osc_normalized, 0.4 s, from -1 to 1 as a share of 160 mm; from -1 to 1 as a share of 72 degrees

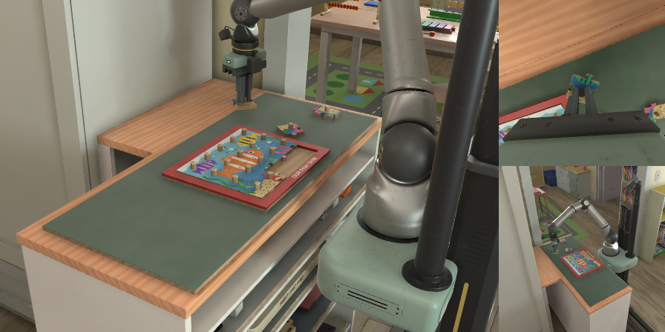R 526 -178 78, 0 -1 -100, -27 -96 1, 11. Base. Camera -223 1082 643, 44 -77 -46, -86 -51 3

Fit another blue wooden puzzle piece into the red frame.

[-0.431, 0.399, 0.014, 0.000, -0.003, 0.165, 1.00, 0.000, 0.000, 0.000]
